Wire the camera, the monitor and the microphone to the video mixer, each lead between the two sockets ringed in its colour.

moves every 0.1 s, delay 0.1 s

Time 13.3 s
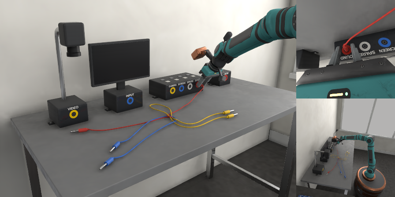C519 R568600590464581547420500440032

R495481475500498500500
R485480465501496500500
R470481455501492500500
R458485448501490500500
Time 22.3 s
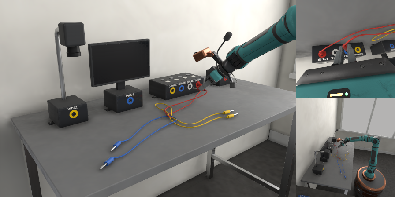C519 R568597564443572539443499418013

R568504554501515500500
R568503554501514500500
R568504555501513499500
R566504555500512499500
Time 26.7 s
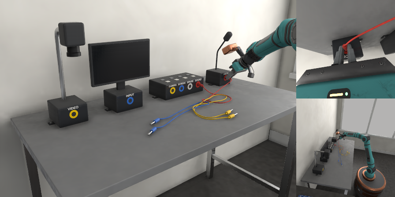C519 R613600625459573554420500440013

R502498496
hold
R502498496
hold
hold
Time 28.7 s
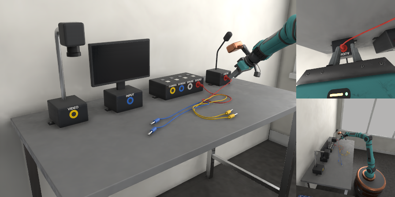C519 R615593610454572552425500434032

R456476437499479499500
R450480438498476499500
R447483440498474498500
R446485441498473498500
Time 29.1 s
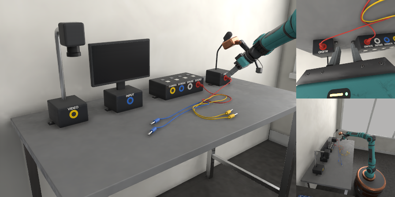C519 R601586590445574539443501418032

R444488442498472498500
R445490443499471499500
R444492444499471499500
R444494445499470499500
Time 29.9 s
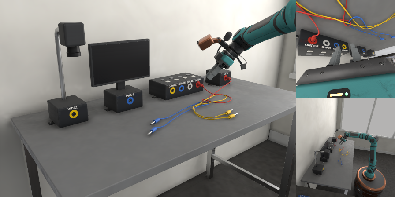C519 R565581553437577497505501400032

R445502446500470498500
R445503446500471498500
R445504446500471499500
R445507446500472499500
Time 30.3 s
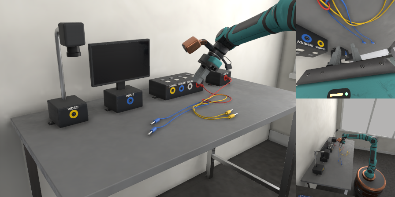C519 R547582536443579477538501407032

R445509446500473499500
R444512445500475499500
R445513445501476499500
R446516446501478499500
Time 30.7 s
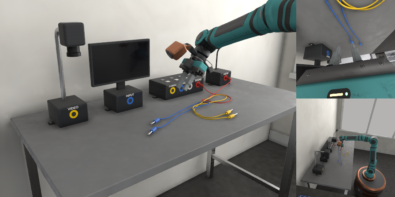C519 R529586518454580462564500423032

R450518448501481499500
R457518454500486499500
R464516461500490500500
R474511470
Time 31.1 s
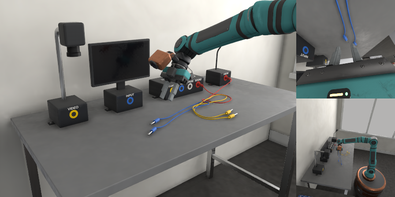C519 R514592501463581454578500438032

R482508478
R490504487
hold
hold
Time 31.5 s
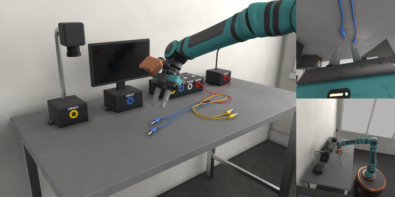C519 R508595494465581453580500440032

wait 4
R501499500
hold
hold
R501505500500498500500
R501512500500496500500
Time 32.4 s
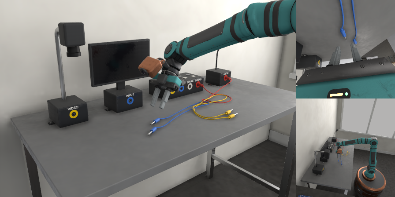C519 R508595494465581453580500440032

R501520500500495500500
R500524500500496500500
R500526500500497500500
R500525500
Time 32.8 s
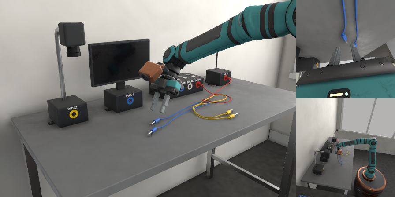C519 R508602495467581451583500444032

R501522500
R501516499
R501509499
hold
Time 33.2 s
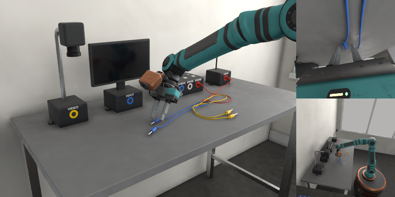C519 R508609495468581451584500445032

hold
R500499500500500500469
hold
hold
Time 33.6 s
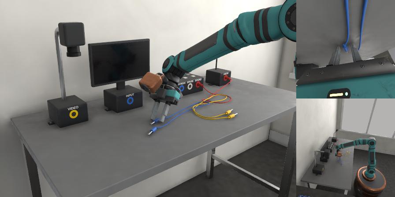C519 R508610495468581451584500445015

R501499499
hold
hold
R501491499500501500500
R501483500500503500500
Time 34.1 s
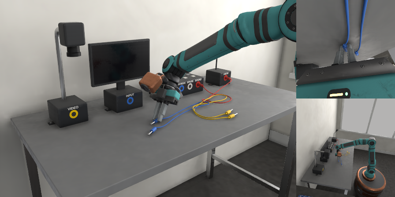C519 R508609495468581451583500445012

R502472503500508500500
R505466508500514500500
R512466517500521500500
R519469525500527500500
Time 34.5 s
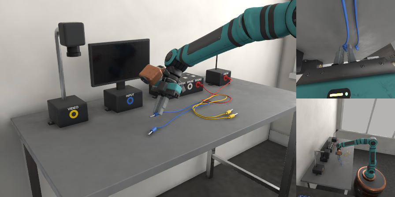C519 R509600497461581455575500434012

R525478532500532500500
R529486537501536500500
R530494539501537500500
R530498539501538500500
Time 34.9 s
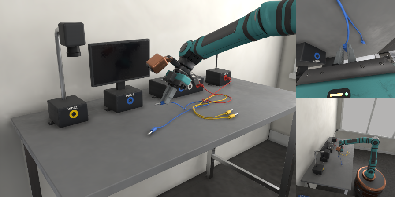C519 R518594509447581473545499410012

R530501538501538500500
R530504538501539500500
R530504538501539500500
R530505537501539500500
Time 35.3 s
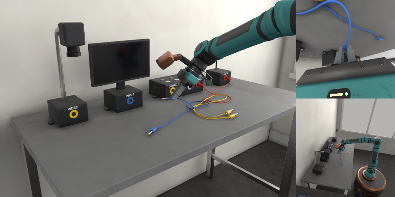C519 R527595522441581498502499400012

R531506538501538499500
R532506538501538499500
R533507540501538499500
R534507542501537500500
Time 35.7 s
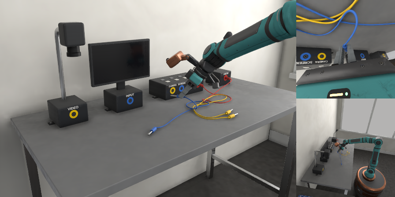C519 R538597535446581523459499409012

R533507543501535499500
R531507543501532499500
R527506541501527499500
R522505537502521499500
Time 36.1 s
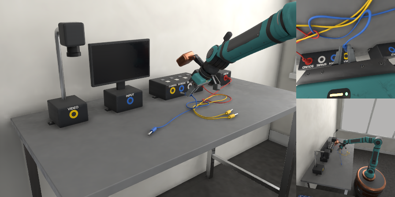C519 R548600550458581541428499430012

R515502530501514499500
R509501523
R504500514
R502500506501501500500
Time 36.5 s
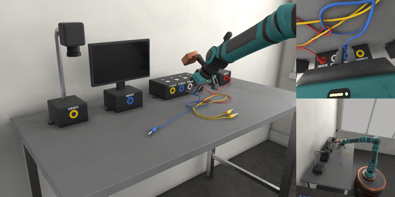C519 R552601559464581546420500440012

hold
hold
hold
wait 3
R499498498
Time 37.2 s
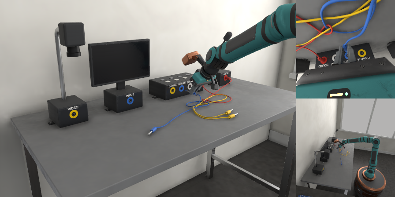C519 R552601559464581547420500440012

hold
hold
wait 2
R498497506
R495496512
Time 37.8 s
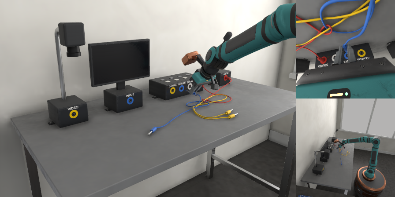C519 R552601559464581547420500440012

R493497515
R493498513
R494498509
R495497507
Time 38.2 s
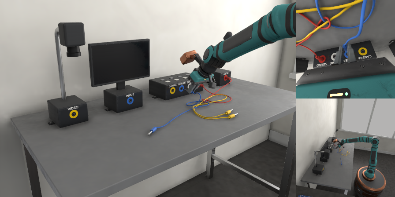C519 R550600564465581547420500440012

R495498506
R494499506
R493499508
R492499509
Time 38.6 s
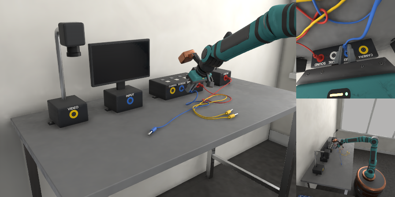C519 R548600566465581547420500440012

R491498511
R491498511
R491499511
R492499511
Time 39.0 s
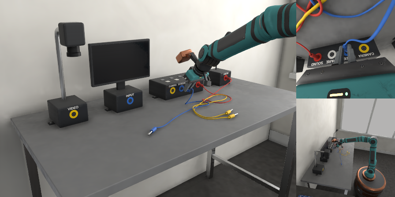C519 R545600569465581547420500440012

R492499510
R492499511
R494499508
hold
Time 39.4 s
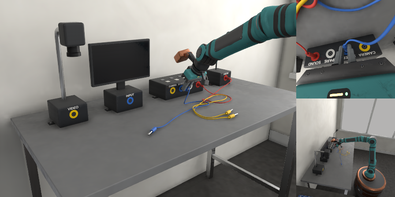C519 R544600572465582546420500440012

R497499504
hold
hold
R499499501
R502499497
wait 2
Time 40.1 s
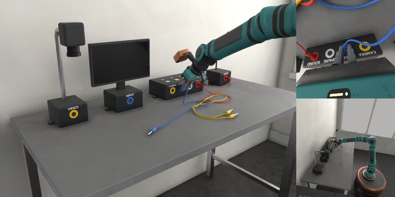C519 R543600572465581547420500440012

hold
R501499498500500500519
hold
hold
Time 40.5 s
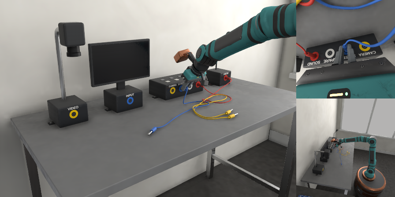C519 R544600572464581547420500440030

R500498499
hold
hold
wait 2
R503492494500499500500
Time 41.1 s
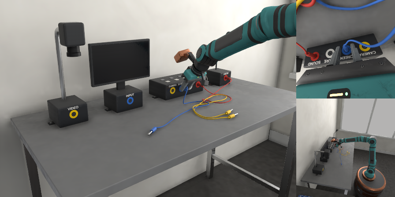C519 R544600572464581547420500440031

R505485489500498500500
R507474480500494500500
R506466472501488500500
R500462462501480501500
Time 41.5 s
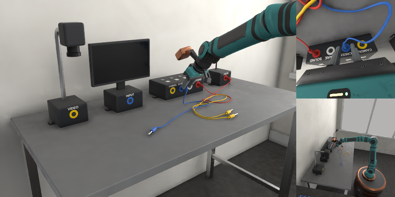C519 R546594566462581545424500435031

R493460453501474501500
R485464446501469502500
R479469442501466502500
R475476441501464502500
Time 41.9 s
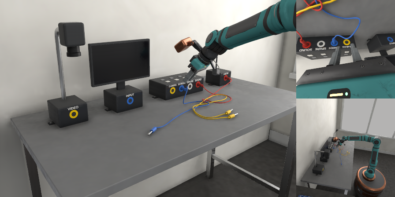C519 R542582550448579532448500414031

R472483442500463502500
R471488442500462503500
R470492442499461503500
R471496443499461503500
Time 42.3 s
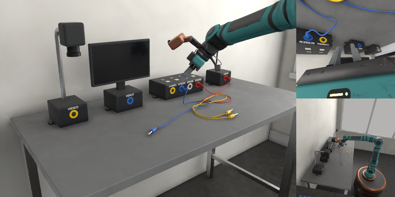C519 R533577531438578508488501401031

R472498444499461503500
R472502444499461503500
R472504444499461502500
R472507444498461502500
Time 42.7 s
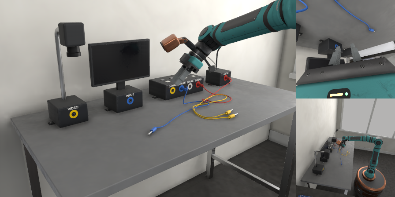C519 R524578513439576480532501405031

R472509444498462502500
R472512443497463502500
R472515442498464502500
R472520443498466501500
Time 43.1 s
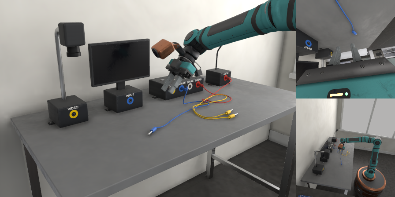C519 R515582494451575455569501427031

R473523446498469501500
R476525452498474500500
R480525460498480500500
R485523472498488500500
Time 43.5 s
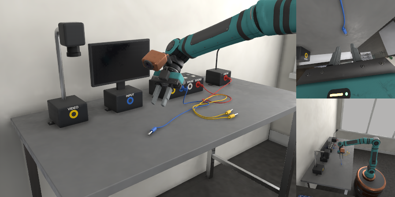C519 R507590478467574441588500452031

R491519482499494500500
R495512491
hold
hold
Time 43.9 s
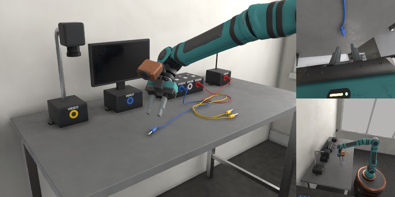C519 R504595473471573439590500457031

hold
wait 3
R502499500
hold
hold
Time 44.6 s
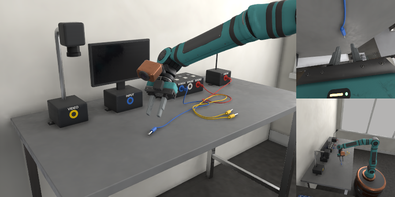C519 R504595473471573439590500457031

hold
hold
R500505499
R500512499
R500520499
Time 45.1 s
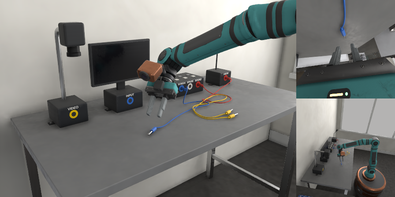C519 R504596473471573439590500457031

R500524499
R500525499
R501524499
R501521499
